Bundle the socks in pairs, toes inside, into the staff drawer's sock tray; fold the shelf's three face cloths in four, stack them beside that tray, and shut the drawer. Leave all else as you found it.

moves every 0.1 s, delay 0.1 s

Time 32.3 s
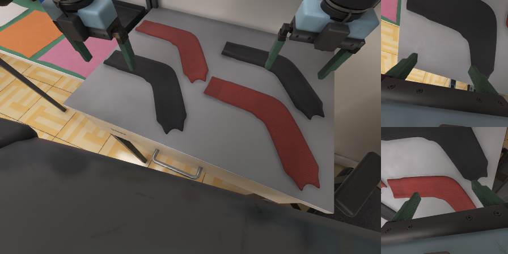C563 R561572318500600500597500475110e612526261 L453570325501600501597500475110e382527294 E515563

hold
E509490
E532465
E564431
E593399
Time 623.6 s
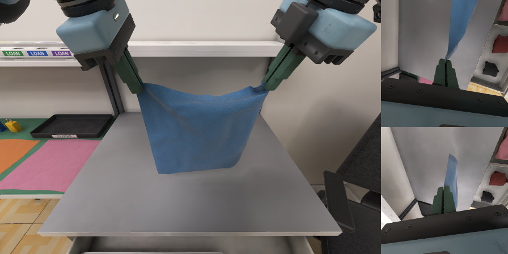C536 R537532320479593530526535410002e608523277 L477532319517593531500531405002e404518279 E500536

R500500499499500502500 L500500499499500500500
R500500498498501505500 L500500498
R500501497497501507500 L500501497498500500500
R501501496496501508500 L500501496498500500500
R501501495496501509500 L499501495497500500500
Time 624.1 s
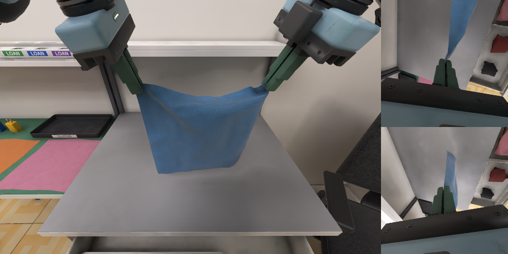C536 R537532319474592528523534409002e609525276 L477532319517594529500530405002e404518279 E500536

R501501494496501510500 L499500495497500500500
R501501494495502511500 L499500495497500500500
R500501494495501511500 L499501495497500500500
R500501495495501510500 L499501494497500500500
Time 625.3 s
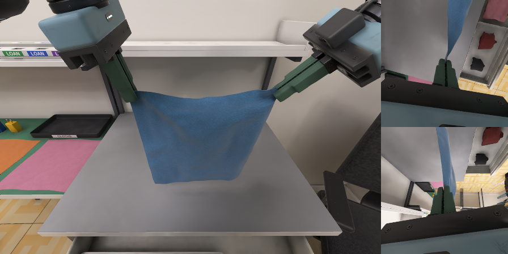C536 R538534312436576513505520402002e623538269 L476533312517597517501518402002e403519279 E500536

R501500495496501509500 L499501496498500501500
R500500496497501507500 L499501496498500500500
R501500498498501505500 L500500497498500500500
hold
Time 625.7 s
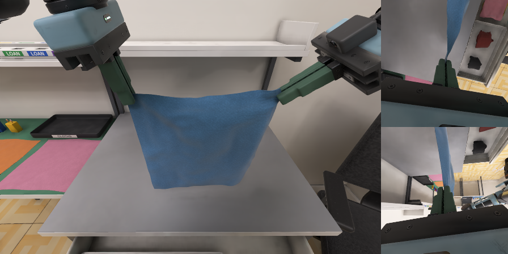C536 R538534310427568509501515401002e626543265 L475534310517597514501515401002e403519279 E500536

R500500500499500501500
hold
hold
hold
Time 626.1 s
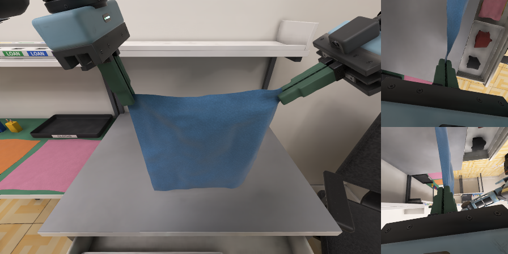C536 R538534310425566509500513401002e627544265 L475534310517598514501514401002e403519279 E500536

hold
hold
hold
hold
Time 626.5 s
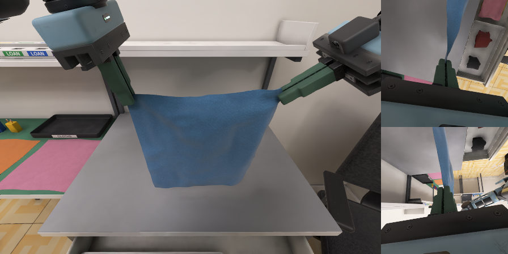C536 R538534310425566509500514401002e627544265 L475534310517598514501514401002e403519279 E500536

hold
hold
hold
hold
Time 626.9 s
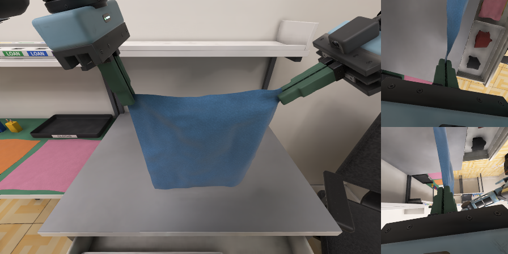C536 R538534310425566509500514401002e627544265 L475534310517598514501514401002e403519279 E500536

hold
hold
hold
R504502497 L504501497
R508503494 L508503495
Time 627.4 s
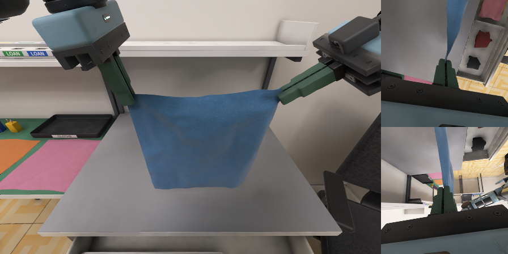C536 R538534310425566509501514401002e627544265 L475534310517598514501514401002e403519279 E500536

R513505493 L513505493
R514506493 L514506492
R513508493500500499500 L513508493
R511510493 L511510494
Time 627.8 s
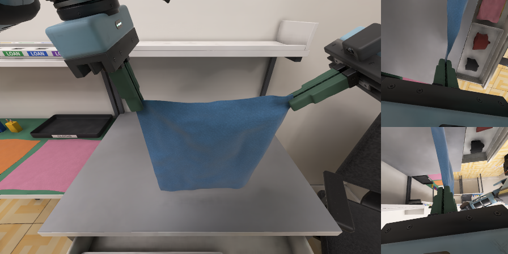C536 R543536307425566509500514401002e630545261 L480536307517598514501514401002e406519280 E500536

R508511495 L508511495e501502501
R506512497 L505511496e498503500
R502513499 L501511499e496505500
R498513501 L498513501
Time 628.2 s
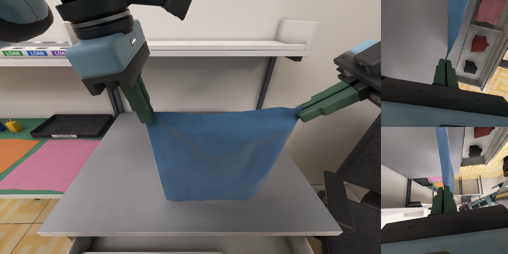C536 R547540305426566509501514401002e634547256 L484540305517598514501514401002e406520281 E500536

R493513503 L494513503
R490511505 L490512505
R488509505 L487509505
R486506505 L486505505
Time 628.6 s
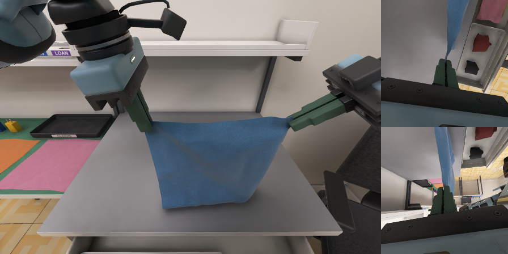C536 R544545306426566509501514401002e633549257 L481545306517598514501514401002e404523280 E500536

R484504506e493499510 L484503505
R483503506e492498511 L483503506
R484503507e491499511 L483503507
R485503508 L485504507
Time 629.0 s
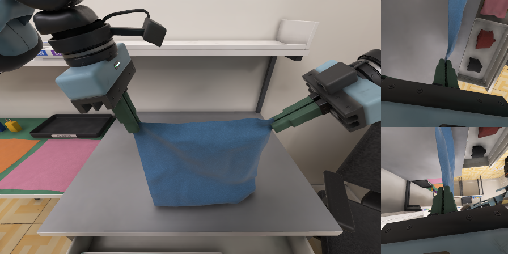C536 R538547308426567509501514401002e630549261 L475547308517598514501514401002e399526279 E500536

R488505509 L488505508
R491507509 L491507509
R493507510 L493507511
R494509511 L493509511
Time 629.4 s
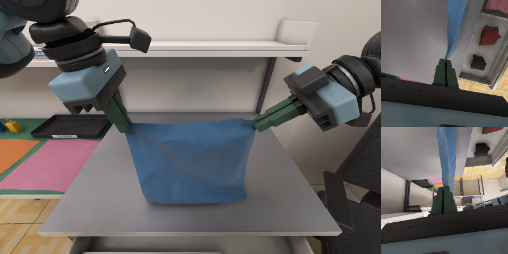C536 R532550312426567509501514401002e627551265 L469550312517598514501514401002e395529277 E500536

R494510511 L494509511
R495509511 L496509510
R497507509 L498508509
R499506506 L498506507
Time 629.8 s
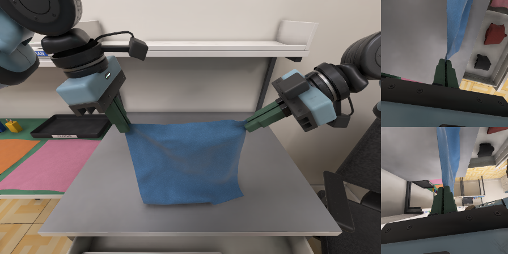C536 R530554317426566509501514401002e624552268 L467553316517598513501514401002e394531278 E500536

R500503503
hold
L500500500
hold
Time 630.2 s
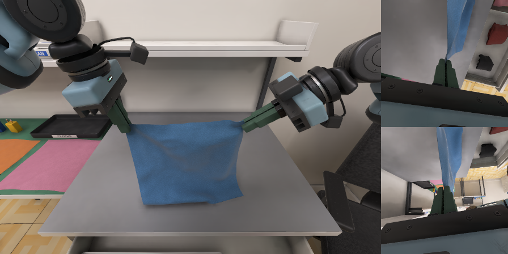C536 R529555318426566509501514401002e623553269 L466555318517598514501514401002e394532278 E500536

hold
hold
hold
hold
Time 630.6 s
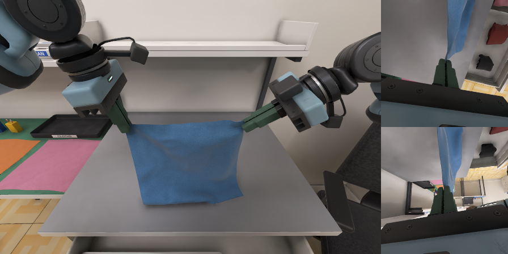C536 R529555318426566509501514401002e623553269 L466555318517598514501514401002e394532278 E500536

hold
R501496501 L501496501
R501492503 L501492502
R501488504 L502489504
R502487506 L502487506
R503488508 L503488508
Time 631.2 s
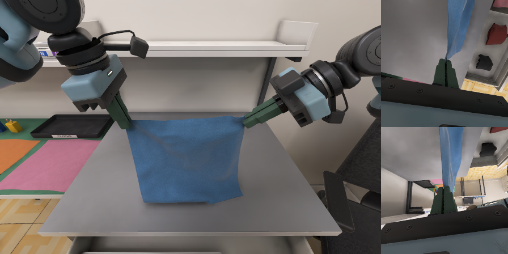C536 R530552320426566509501514401002e622552270 L467552319517598514501514401002e395531278 E500536

R503491510 L503491509
R503494513 L503495512
R503498514 L503499515e508495503
R503501515501500500500 L504501516501500499500
